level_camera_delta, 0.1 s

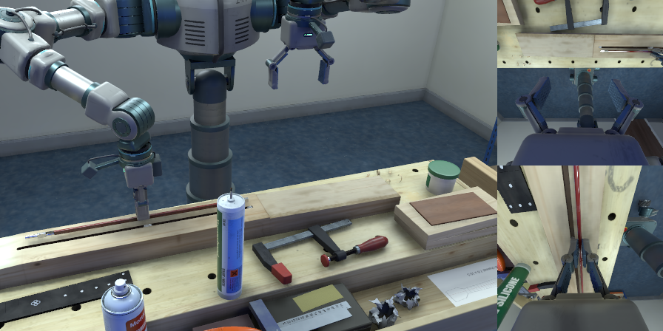R -204 639 864, 1 100 2, -33 -1 94, 5. L 112 379 953, 1 100 1, -95 1 -30, 96. Base. Camera 722, 2 51 86, 100 -3 0

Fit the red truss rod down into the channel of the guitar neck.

R501501494500500499495 B500500500
